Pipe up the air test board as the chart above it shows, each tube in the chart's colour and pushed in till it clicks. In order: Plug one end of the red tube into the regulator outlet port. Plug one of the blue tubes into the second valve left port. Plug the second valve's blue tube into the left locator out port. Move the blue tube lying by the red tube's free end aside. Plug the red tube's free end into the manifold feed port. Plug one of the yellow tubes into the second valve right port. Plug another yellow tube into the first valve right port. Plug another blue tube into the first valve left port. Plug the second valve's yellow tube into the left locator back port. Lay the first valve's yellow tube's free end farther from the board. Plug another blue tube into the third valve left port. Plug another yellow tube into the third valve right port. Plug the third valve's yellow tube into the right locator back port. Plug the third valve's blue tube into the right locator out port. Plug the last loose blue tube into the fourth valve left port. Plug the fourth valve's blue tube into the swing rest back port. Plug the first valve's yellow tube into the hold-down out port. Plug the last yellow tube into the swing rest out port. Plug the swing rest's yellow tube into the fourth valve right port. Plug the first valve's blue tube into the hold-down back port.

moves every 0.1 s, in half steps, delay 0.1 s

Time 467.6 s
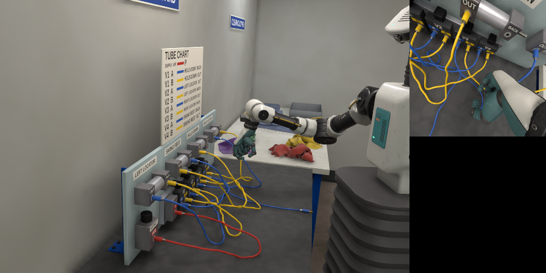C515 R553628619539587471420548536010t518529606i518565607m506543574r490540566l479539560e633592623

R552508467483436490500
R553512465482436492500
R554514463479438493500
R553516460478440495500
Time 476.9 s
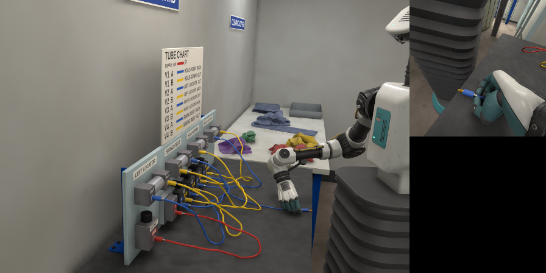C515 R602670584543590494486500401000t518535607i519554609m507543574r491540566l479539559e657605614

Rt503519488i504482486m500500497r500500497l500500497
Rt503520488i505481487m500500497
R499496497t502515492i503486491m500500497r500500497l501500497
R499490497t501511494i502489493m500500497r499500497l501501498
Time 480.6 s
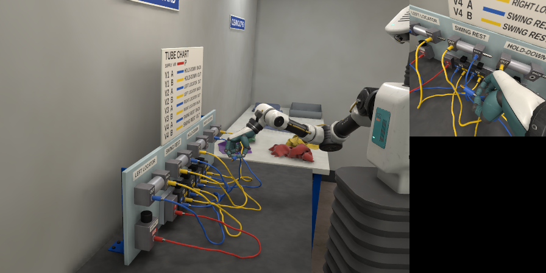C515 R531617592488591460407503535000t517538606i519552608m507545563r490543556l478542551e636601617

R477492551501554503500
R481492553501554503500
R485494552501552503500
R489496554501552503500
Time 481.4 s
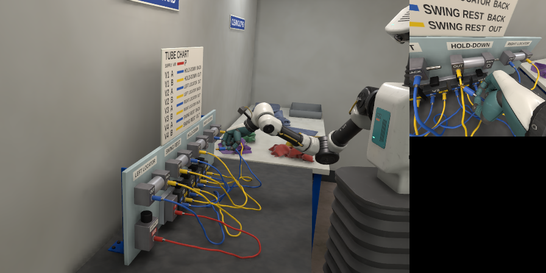C515 R526616616461589479454501589000t517538606i519552608m507545563r490543556l478542551e629611606

R507504553500554500500
R507504552502552501500
R507506552502554501500
R506506551502552501500
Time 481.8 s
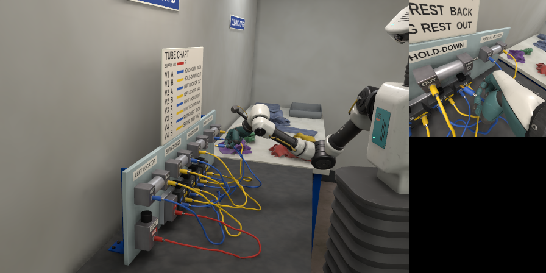C515 R527618627455589494489501599000t517538606i519552608m507545563r490543556l478542551e623614600

R502508549501552503500
R493508545503548503500
R479510537504536502500
R474510523502522501500
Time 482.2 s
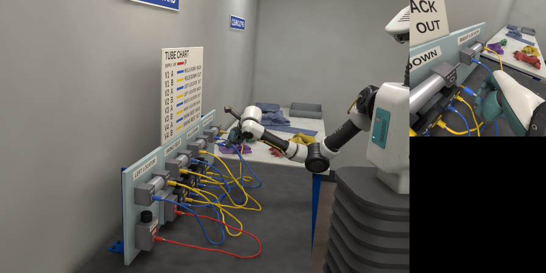C515 R525620636454588507516500599000t517538606i519552608m507545563r490543556l478542551e614615593

R480506511500510500500t504522485i505480483
R490502502t503518489i504483488m500501498r500501499l500501499
R498498499502502501500t502514492i503487491
R501496498t502513493i503487492m500500499l500500499
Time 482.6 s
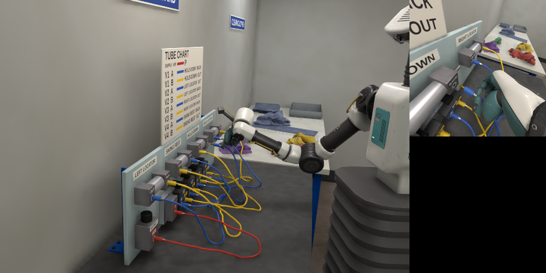C515 R522621638454588510521500598000t517537607i519552609m507546561r490544555l478543550e610614591

Ri503487491m500500501
Rl501499500
Rm500500501r500499501
hold
Rl500500501
hold
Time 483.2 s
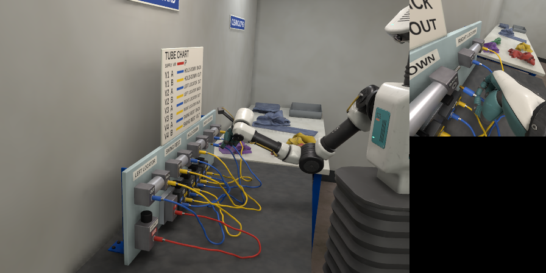C515 R522621638454588510521500598000t517537607i519552609m507545562r490543556l478542551e610614591

R503494497
R505494498
hold
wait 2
R503496499501492498500
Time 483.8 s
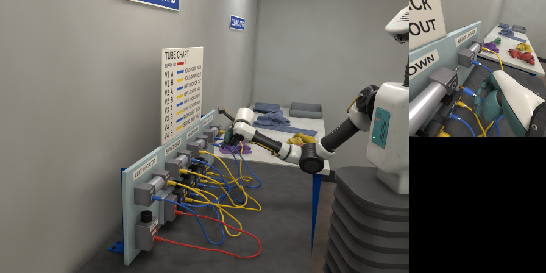C515 R522621638454588510521500598000t517537607i519552609m507545562r490543556l478542551e610614591

R504496502499486497500
R505496502499484497500
R504496500498486499500
R503494499500490500500
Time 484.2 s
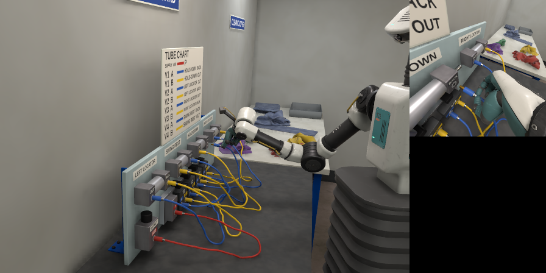C515 R523621638455589505511500599000t517537607i519552609m507545562r490543556l478542551e613613595

R503496499500494500500
hold
R501496498500498500500
hold
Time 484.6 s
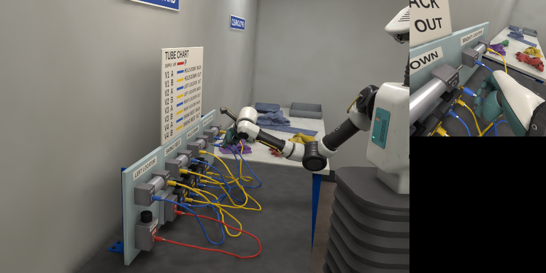C515 R523621638455589504509500600000t517537607i519552609m507545562r490543556l478542551e614613596

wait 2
R491496500
R482496501
R482498501
R489498500
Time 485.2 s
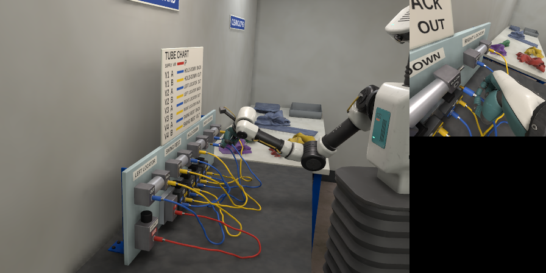C515 R520621639455589504509500600000t517537607i519552609m507545562r490543556l478542551e612613594

R491496500
R491494500
R493496501
R494496499
